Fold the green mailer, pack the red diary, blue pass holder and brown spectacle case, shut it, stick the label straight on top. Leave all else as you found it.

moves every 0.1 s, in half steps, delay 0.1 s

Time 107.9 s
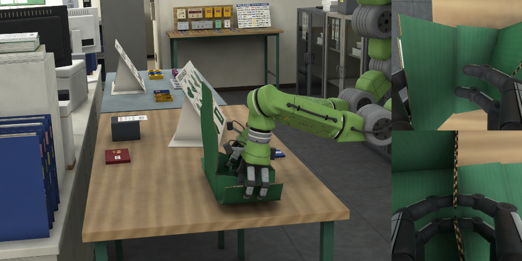C515 R518649680443582497495500600000t519492630i518506631m482506628r482494628e625605709 L527640603483598497488501599034t519515631i518464632m482467631r482504631e612597612

L501500503t500500498i500510498m500507498r500494497
Lt500495496i500518495m500515495r500488492
Lt500489493i500525491m500522491r500483487
Lt500490494i500522491m500519492r500486489
Lt500492496i500516492m500514493r500489493
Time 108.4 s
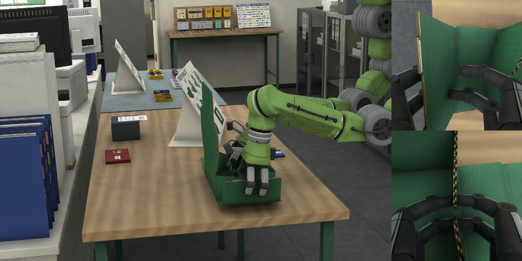C515 R518649680443582497495500600000t519492630i518506631m482506628r482494628e625605709 L527640603483598497488501599015t519509626i518477629m482479628r482496625e612598613

Lt500496500i500513493m500512494r500487493
L501500498497502501500
hold
hold
hold
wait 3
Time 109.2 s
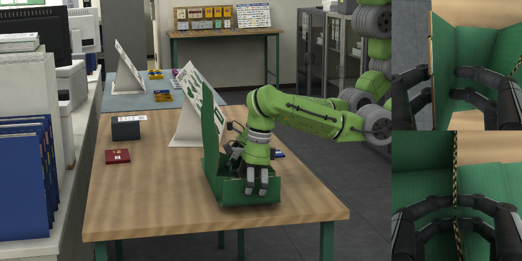C515 R518649680443582497495500600000t519492630i518506631m482506628r482494628e625605709 L527640603483599497487501599007t519503625i518480628m482481628r482497626e612597613

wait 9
L499482509492504512500t500501500i500510495m500509495r500488493
L497464522484504523500t500502501i500509496m500508496r500489494
L496458534483504525500i500508495m500507496r500490495
L496464541485504519500t500502501i500507496
L494470547487502513500
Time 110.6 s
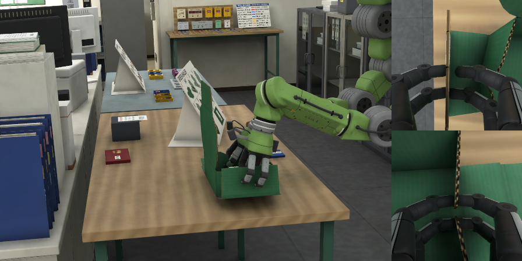C515 R518648680443582497495501600000t519492630i518506631m482506628r482494628e625605709 L526634607470595487488509599007t519505626i518482628m482480628r482496627e617599615

L494476552487502505500i500504497m500507496r500492494
L493482556487502501500i500504498m500508497
L493486553488502499500i500504498
L496492534493500500500
R507524500500498500500 L499500512t500501500r500493494
